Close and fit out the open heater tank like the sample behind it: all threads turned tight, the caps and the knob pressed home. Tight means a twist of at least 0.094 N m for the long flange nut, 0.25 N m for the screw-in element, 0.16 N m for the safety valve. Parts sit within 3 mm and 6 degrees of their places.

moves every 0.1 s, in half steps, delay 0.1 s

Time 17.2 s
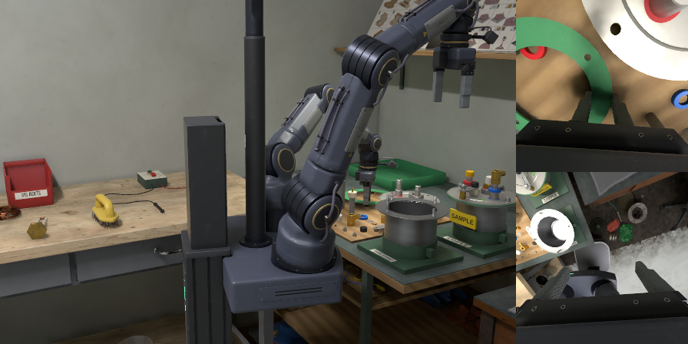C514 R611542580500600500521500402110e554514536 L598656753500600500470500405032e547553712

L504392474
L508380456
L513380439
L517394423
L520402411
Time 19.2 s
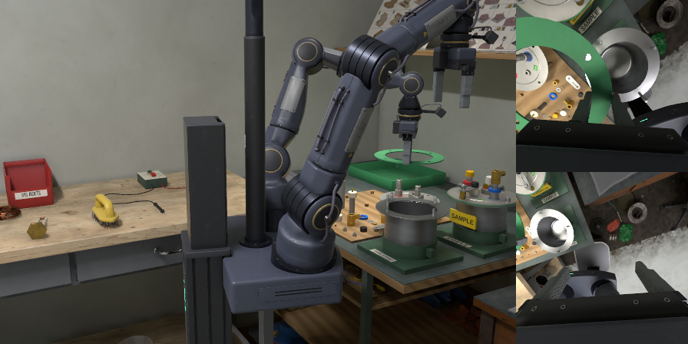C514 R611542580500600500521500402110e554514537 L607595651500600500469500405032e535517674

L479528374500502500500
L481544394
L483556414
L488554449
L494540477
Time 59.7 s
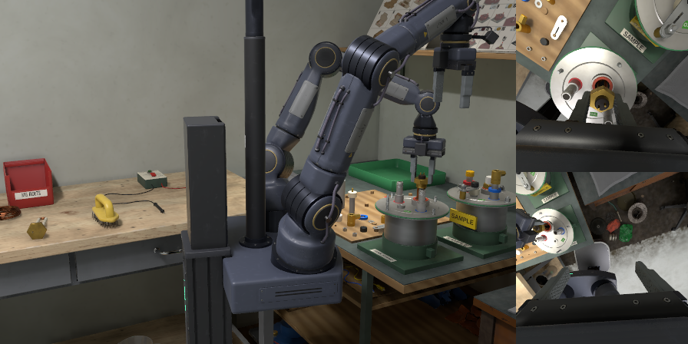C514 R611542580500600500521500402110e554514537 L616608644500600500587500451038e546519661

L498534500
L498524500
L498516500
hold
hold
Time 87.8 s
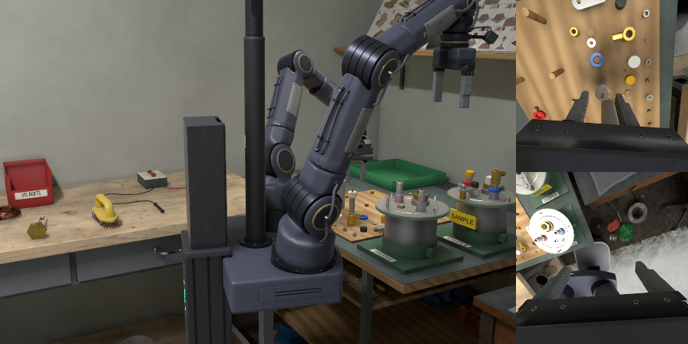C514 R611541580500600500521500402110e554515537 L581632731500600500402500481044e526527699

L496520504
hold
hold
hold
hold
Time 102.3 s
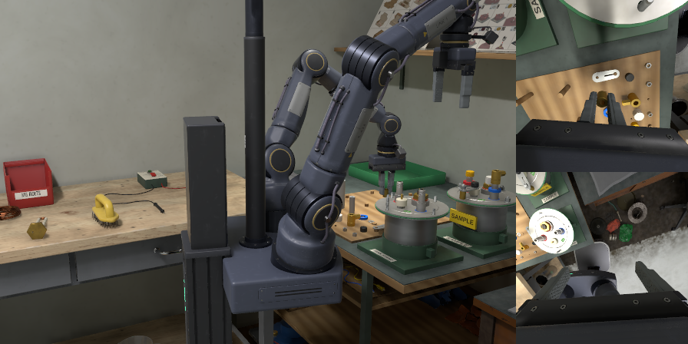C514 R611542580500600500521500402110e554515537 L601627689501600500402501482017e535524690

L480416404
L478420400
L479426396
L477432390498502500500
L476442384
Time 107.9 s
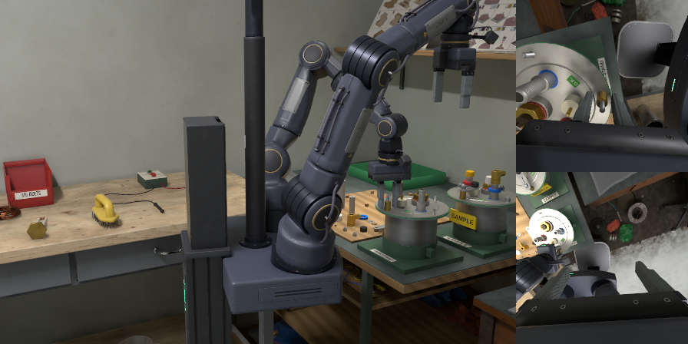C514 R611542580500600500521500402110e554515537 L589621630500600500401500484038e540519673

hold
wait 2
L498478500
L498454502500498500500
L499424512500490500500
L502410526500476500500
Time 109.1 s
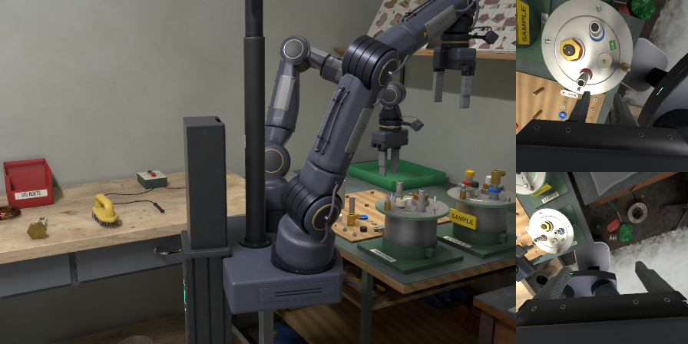C514 R611542580500600500521500402110e554515537 L593601649500600500428500431039e525515677

L516540598500410500500
L516558598500408500500
L514572594502412500500
L513588587502420500500
L511598577502428498500
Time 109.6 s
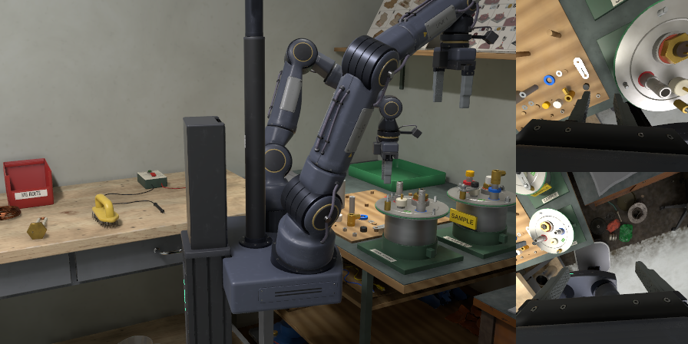C514 R611542580500600500521500402110e554515537 L597614672500600500494500400039e529517680

L509608563500440498500
L508612549500454498500
L505610533500470500500
L502598518502482500500
L499574508502490498500
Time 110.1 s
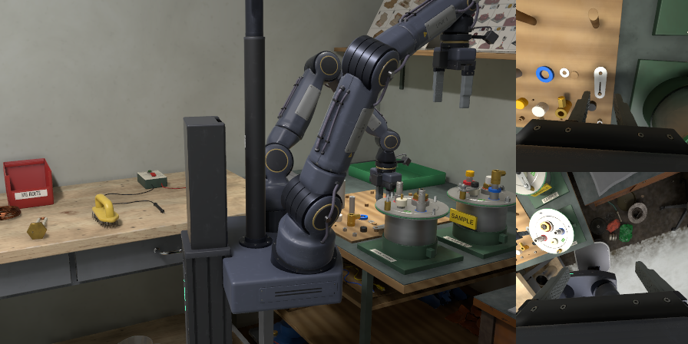C514 R611542580500600500521500402110e554515537 L600645688499600500544500410039e546526684

L498546502
L498520500
L498506500
hold
hold
L498508498
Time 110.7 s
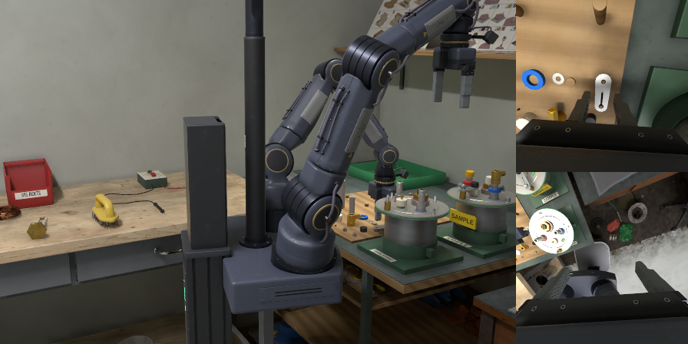C514 R611541580500600500521500402110e554515537 L599654689500600501546500411039e553532685

L498518498498500500500
L498520500
L498514500500500500500
hold
L498502498
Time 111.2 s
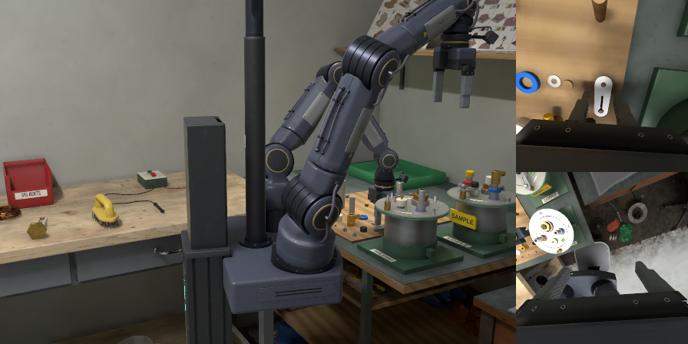C514 R611542580500600500521500402110e554515537 L599658689500600500546500411039e555534686

hold
hold
L498498500500500500461
hold
hold
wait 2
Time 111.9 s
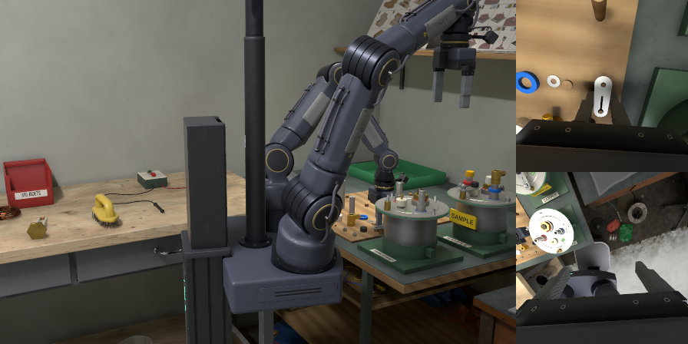C514 R611542580500600500521500402110e554515537 L599658689500600500546500411026e555534686

hold
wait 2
L498478498
L498452498
L499418494
L497394488
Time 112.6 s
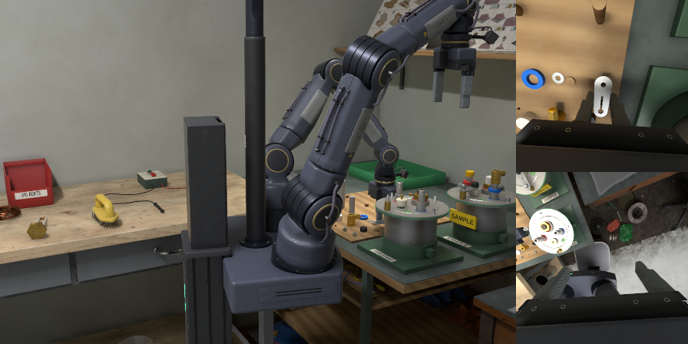C514 R611542580500600500521500402110e554515537 L599653689500600500546500411026e553532685

L498380478e429452488
L497374466
L494382455
L493386441
L492396425500502500500
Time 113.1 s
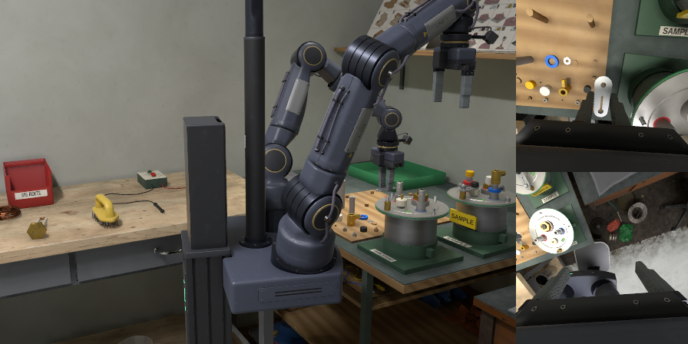C514 R611542580500600500521500402110e554515537 L599621680500600500546500411026e534519681

L492406411
L491424399
L491442389
L490468381
L488494377500502500500
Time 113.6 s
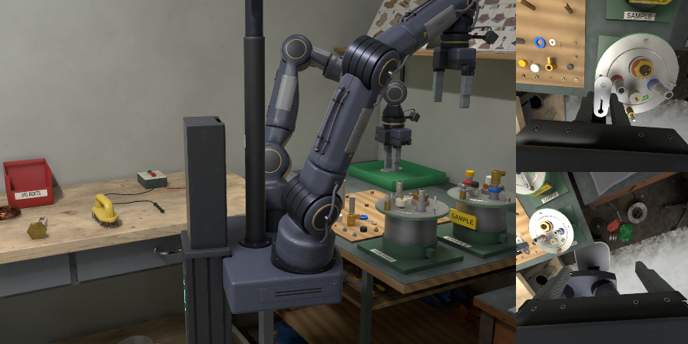C514 R611542580500600500521500402110e554515537 L597600655500600500546500411026e525515675

L489526393
L491548415
L494552451498500500500
L496540480
L496522496
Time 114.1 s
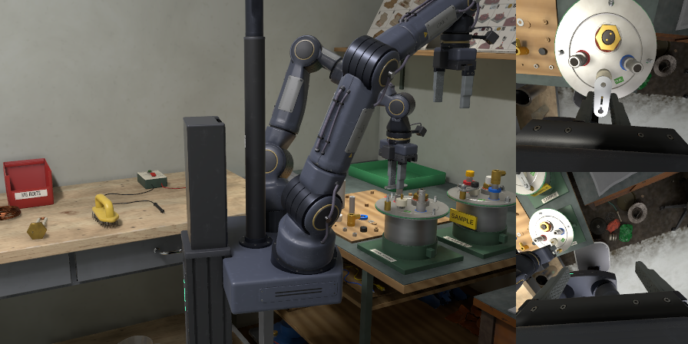C514 R612542580500600500521500402110e554515537 L595609633500600501545501411026e533515668

hold
hold
L498500500
hold
hold
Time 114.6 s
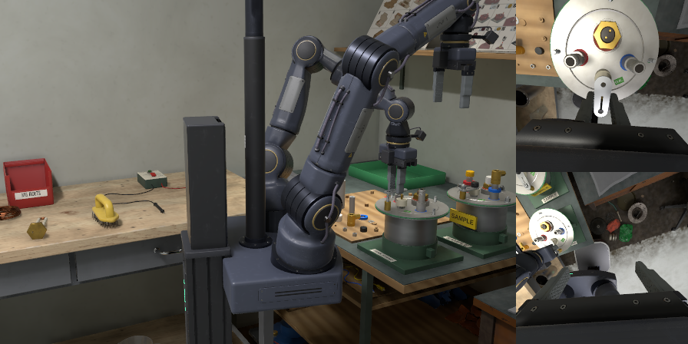C514 R611542580500600500521500402110e554515537 L595611633500600500545500411026e535515667

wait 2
L498500500
L498504500500502500500
L496508500
L496508500
L498508500
L498508500
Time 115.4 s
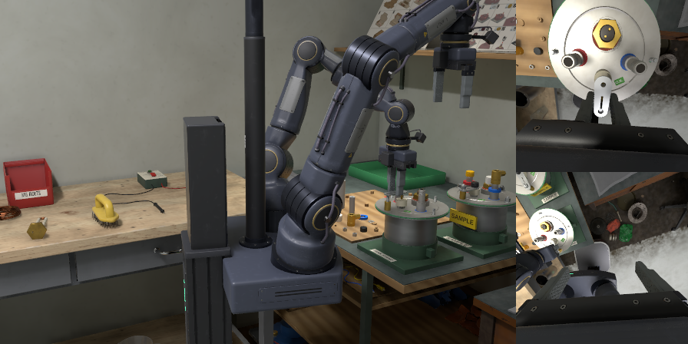C514 R611542580500600500521500402110e554515537 L595612633500600500544500410026e535516667

L498510502
L498510502
L498508500
L498508500
L498508500
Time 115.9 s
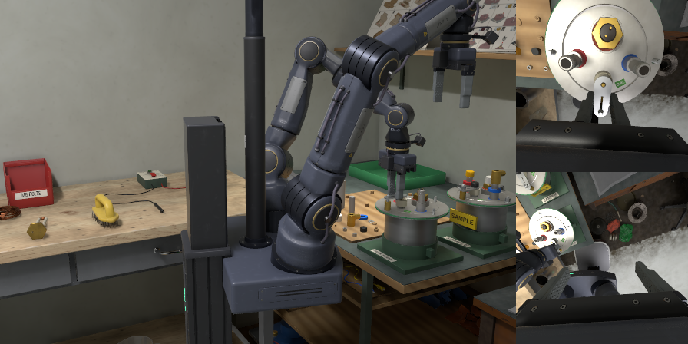C514 R611542580500600500521500402110e554515537 L595615633500600500544500410026e537516667

L498510500
L498508500
L498506500
hold
hold
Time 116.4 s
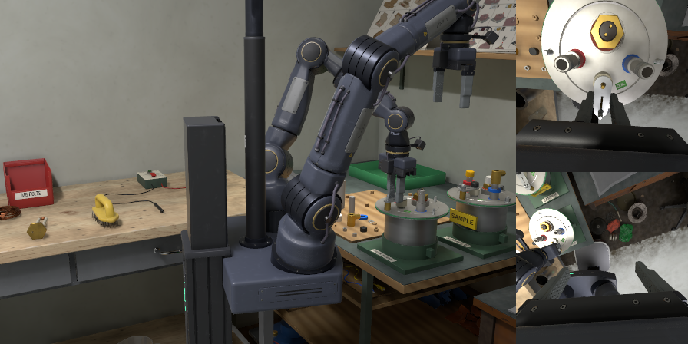C514 R611542580500600500521500402110e554515537 L595617633500600500544500410026e538516666

L498502502500500500510
L498502502500500500509
hold
hold
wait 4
L498478504
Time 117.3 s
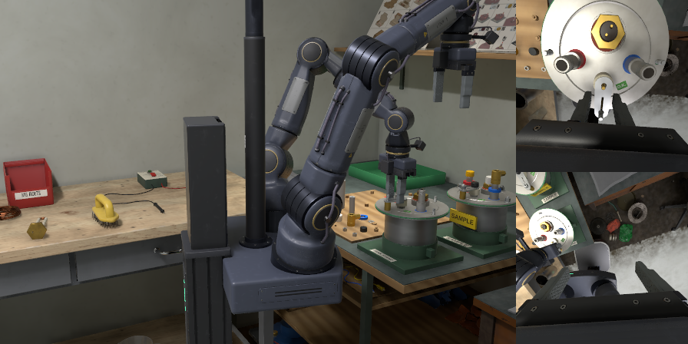C514 R611542580500600500521500402110e554515537 L595618633500600500544500410035e538516666

L499458512
L503440538
L504434569
L506444599
L502464617
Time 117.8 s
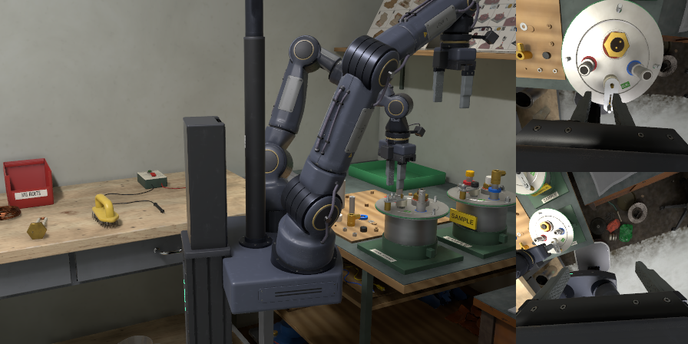C514 R611542580500600500521500402110e554515537 L596607641500600500544500410035e531515670

L493484624
L487496625
L480508623
L472516620
L462524613
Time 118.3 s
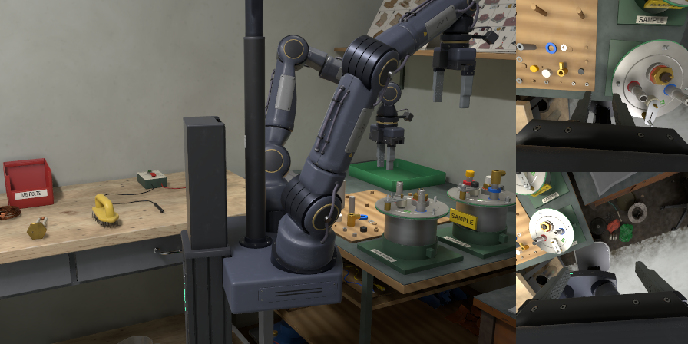C514 R611542580500600500521500402110e554515537 L594603673500600500544500410035e521515678

L454530611
L445534608
L437540601
L432546595
L426550590
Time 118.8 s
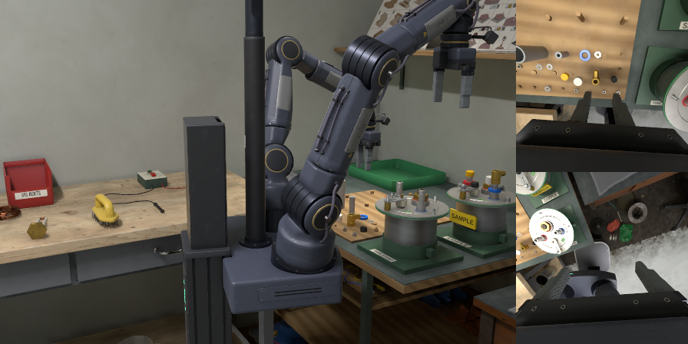C514 R611541580500600500521500402110e554515537 L582611702500600500544500410035e516515682

L423554580
L419556573
L414564567
L415570561
L419576553
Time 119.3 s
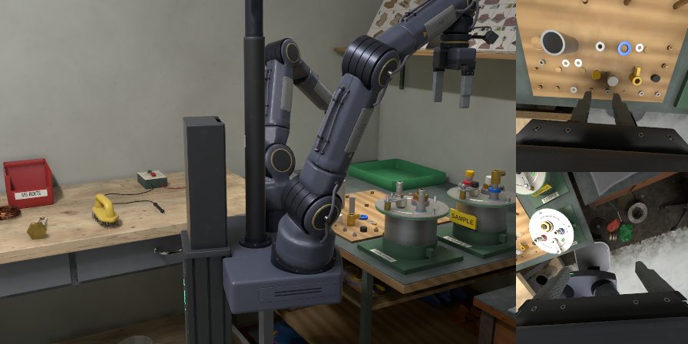C514 R611541580500600500521500402110e554515537 L562626723500600500544500410035e515517686

L424582548
L439584533
L454584522
L473566512
L488544505
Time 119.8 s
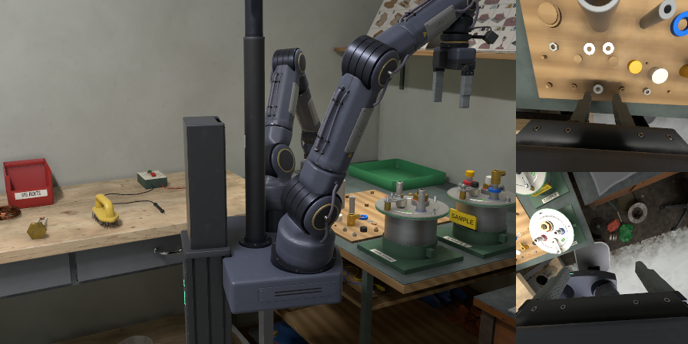C514 R611541580500600500521500402110e554515537 L544648734500600500544500410035e521524697

L496518500
L500504498
hold
hold
hold
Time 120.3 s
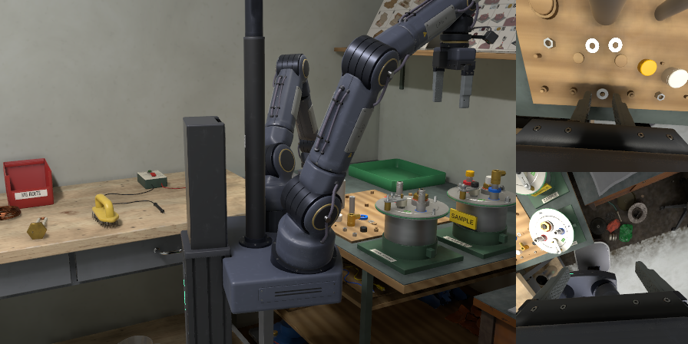C514 R611541580500600500521500402110e554515537 L543654735500600500544500410035e523528701

hold
hold
L498496498
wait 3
L498510496
L499520494
L498520496
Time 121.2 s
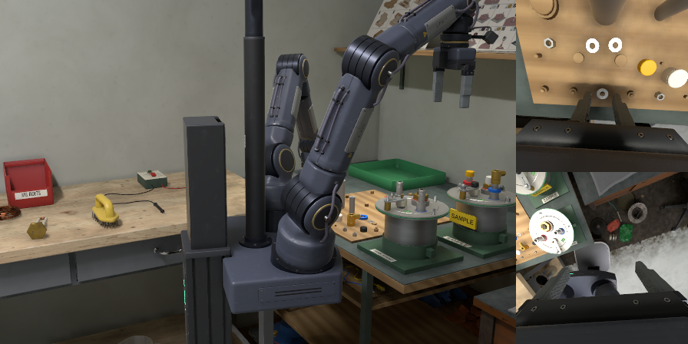C514 R611541580500600500521500402110e554515537 L543655735500600500544500410035e524528701

L498514498
hold
L498502498
hold
hold
L500498498500500500466
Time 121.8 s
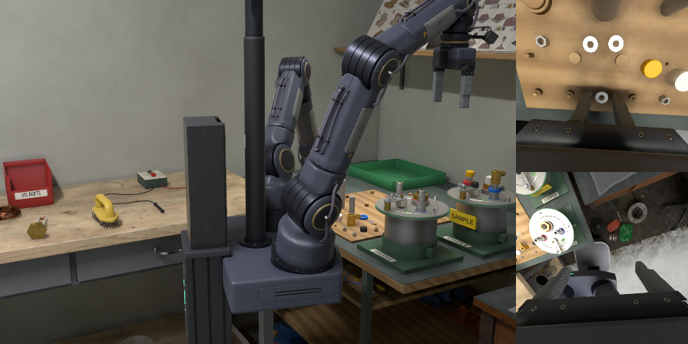C514 R611541580500600500521500402110e554515537 L543659734500600500544500410035e525530703

hold
hold
hold
L498498498
hold
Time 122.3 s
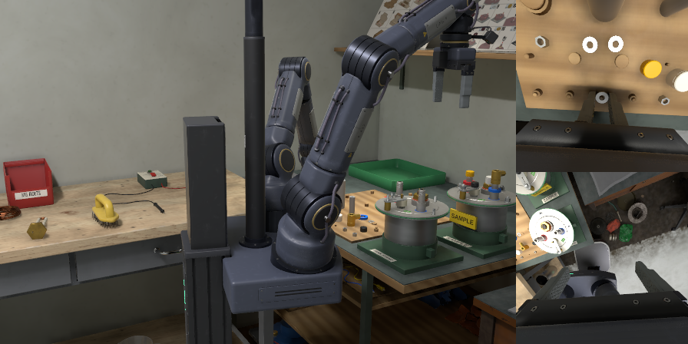C514 R611541580500600500521500402110e554515537 L543658734500600500544500410021e525530703

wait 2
L502480496
L509458491500498500500
L528434472500492500500
L548420454500488500500
L563416441500484500500
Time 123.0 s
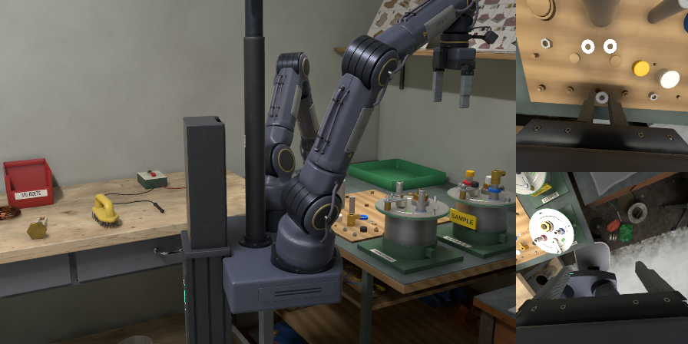C514 R611541580500600500521500402110e554515537 L546651732500600500546500411021e523525698

L570420432500480500500
L573430424500478500500
L573434420500476500500
L573438416498476500500
L572442414498476500500
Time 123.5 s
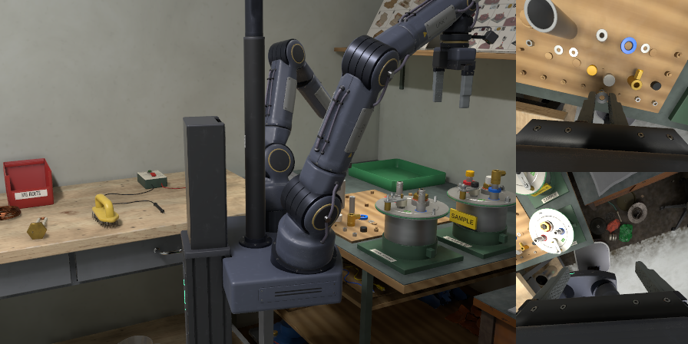C514 R611542580500600500521500402110e555515537 L564631714500600501561501421021e518516684

L572446406498476500500
L568450403500476500500
L567454399500476498500
L565460397500474498500
L561468397498474500500
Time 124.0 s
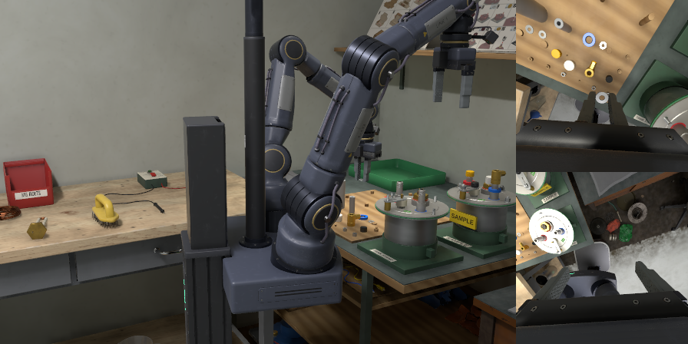C514 R611542580500600500521500402110e554515537 L583617690500600501577501436021e519514679

L559476391498474500500
L551492400500476500500
L540510413500480500500
L525524444498488498500
L510530473498494498500
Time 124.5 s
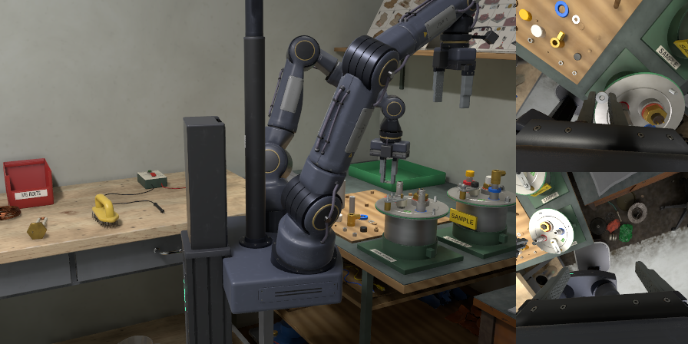C514 R611542580500600500521500402110e554515537 L598613664499600501589501454021e531515671

L501520492
hold
hold
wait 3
L498500502
hold
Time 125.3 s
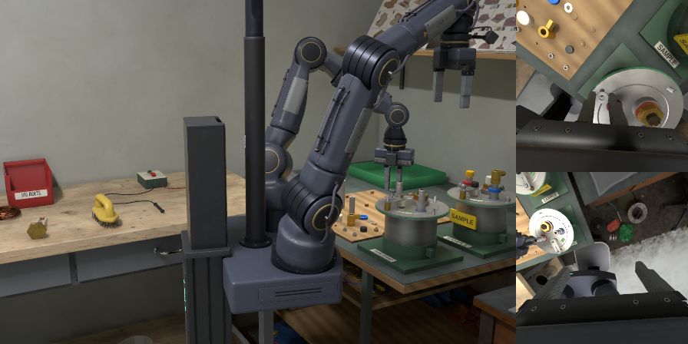C514 R611542580500600500521500402110e554515537 L599618660500600500590500456021e534516670

hold
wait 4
L498502500
L498506500
L498508500
L498508500
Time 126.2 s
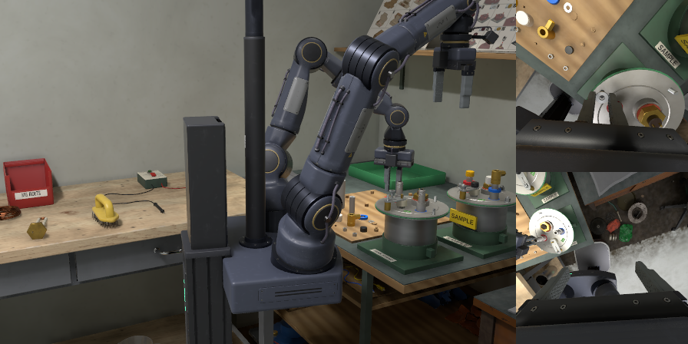C514 R611542580500600500521500402110e554515537 L599619660500600500590500456021e535516670

L496510500
L498510500
L498510500
L498508500
L498508500
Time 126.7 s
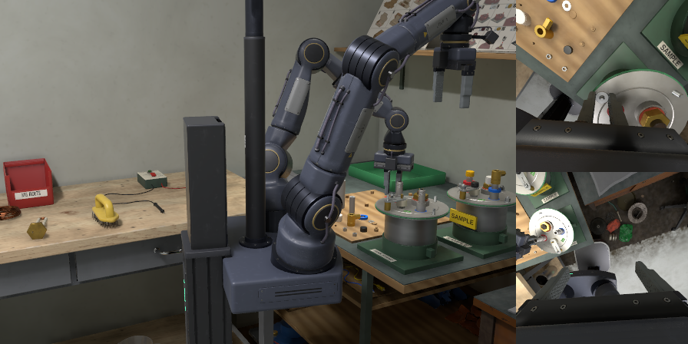C514 R611542580500600500521500402110e554515537 L599622660500600500590500456021e536516669

L498508500
L498508500
L498508500
hold
hold
hold
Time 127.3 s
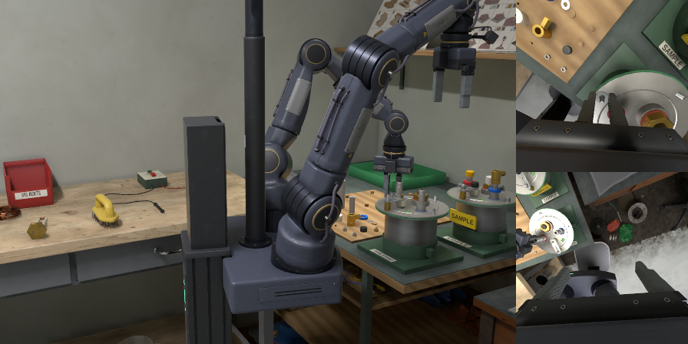C514 R611542580500600500521500402110e554515537 L599623660500600500590500456021e538517669

L498500500
hold
hold
hold
L498498500
hold
hold
hold
L498500500500500500513
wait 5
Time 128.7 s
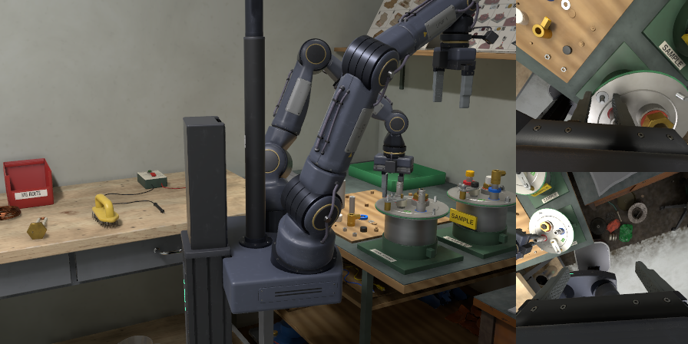C514 R611541580500600500521500402110e554515537 L599623660500600500590500456034e538517669

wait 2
L498484500
L498468504500498500500
L496460522500492498500
L494466544500484500500
L490494571500472500500
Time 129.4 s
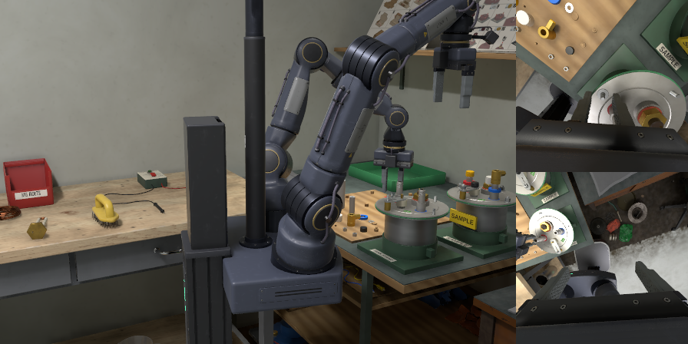C514 R611542580500600500521500402110e554515537 L599619661500600500590500457034e534516670

L488526591500464500500
L488550597500462500500
L488564597502464500500
L488572593502464500500
L489576587500466500500
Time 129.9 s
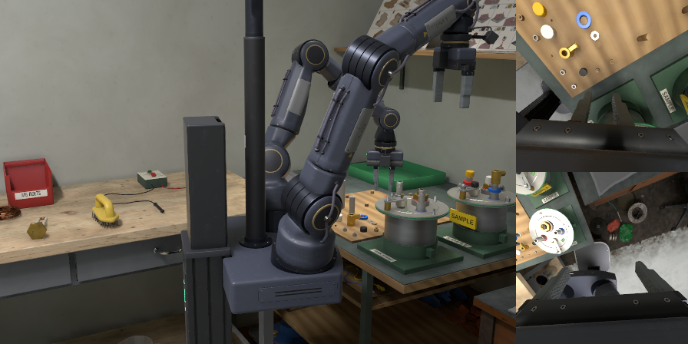C514 R611542580500600500521500402110e554515537 L597626685500600500599500487034e536518675

L489580583500468500500
L490582575502472500500
L491580561502476498500
L492574547500482498500
L496554528500490498500
